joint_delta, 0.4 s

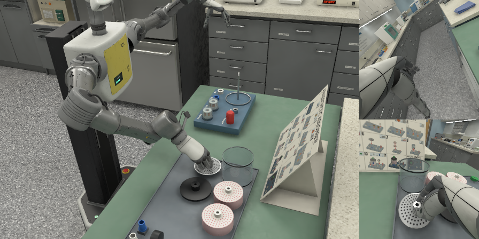R joints 84 80 -119 127 15 -50 148, 607 -306 41, 23 34 -91, 83 -56 0, 6, tips 16 34 134, 18 65 135, 7 48 76, -11 44 67. L joints -4 80 37 132 73 -100 50, 444 539 275, -1 0 -100, -93 -36 1, 104, tips 9 10 133, 25 -112 135, 7 -113 135, -11 -113 131. Torso joints 696. Base. Camera 888 -1304 954, -29 77 -56, 95 31 -7

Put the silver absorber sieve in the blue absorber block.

R631565495552652523365494t501517495i502483494m500500496r500501496 L499498499501498501500500 T502 B500500500
